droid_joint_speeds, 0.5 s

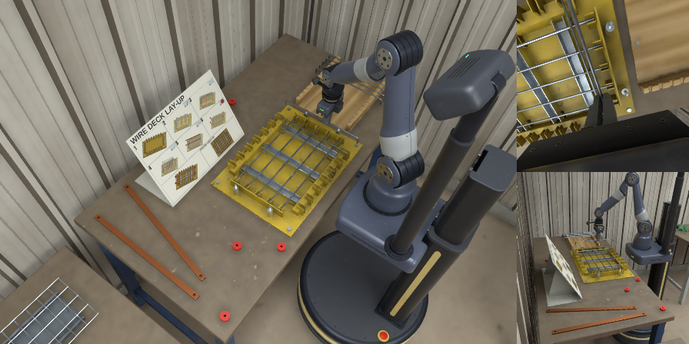R joints 22 27 107 0 46 -22, 391 -137 967, 0 -1 -100, 0 -100 1, 5. Torso joints 551. Base. Camera -86 917 2220, 35 -46 -81, -80 -60 0

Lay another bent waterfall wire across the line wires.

[-0.40, 0.10, 0.06, 0.00, -0.15, 0.40, 1.00, 0.000, 0.000, 0.000, 0.000]
